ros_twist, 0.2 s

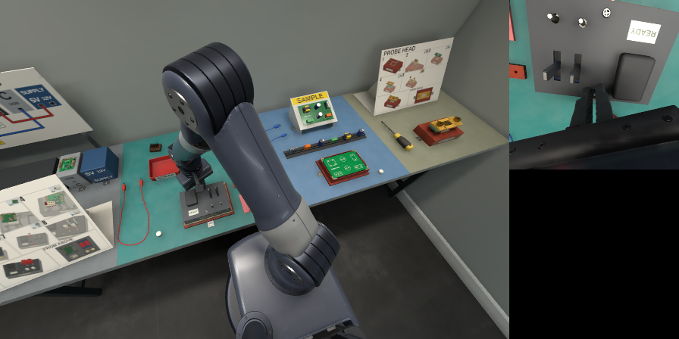R 408 220 58, 0 0 -100, -43 90 0, 8. Base. Head -17 57. Camera 8 133 732, 52 -16 -84, -30 -95 0

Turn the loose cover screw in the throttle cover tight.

twist: {linear: {x: 0.000, y: 0.000, z: 0.000}, angular: {x: -0.02, y: 0.01, z: -2.03}}
gripper: {position: 0.000}
cmd_vel: {linear: {x: 0.000, y: 0.000}, angular: {z: 0.00}}
head: {pan: 0.00, tilt: 0.00}
